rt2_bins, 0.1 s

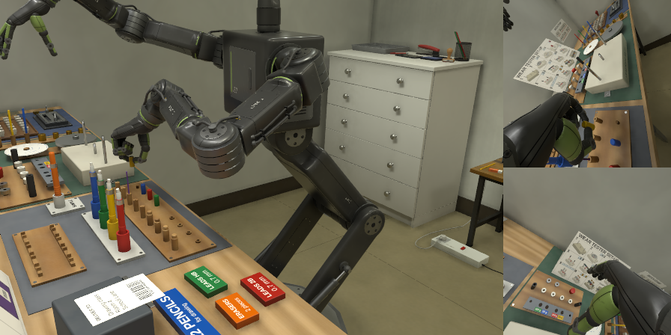R 606 -234 355, 0 0 -100, 100 0 0, 96, tips 15 -12 123, 21 106 124, 4 106 125, -13 107 122, -28 104 102. L 414 -26 85, 14 3 -99, -68 73 -8, 2, tips 17 -34 106, 18 -57 108, 7 -43 69, -10 -41 61, -21 -40 55. Base. Camera 629 1128 505, -41 -84 -36, -90 44 0

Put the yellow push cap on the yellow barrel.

0 128 128 128 128 128 128 0 128 128 128 128 128 128 128 128 128 128 128 128 128 128 128 135 145 133 128 128 128 255 128 128 128 128 128 128 128 128 128 128 128 128 128 128 128 128 128 128
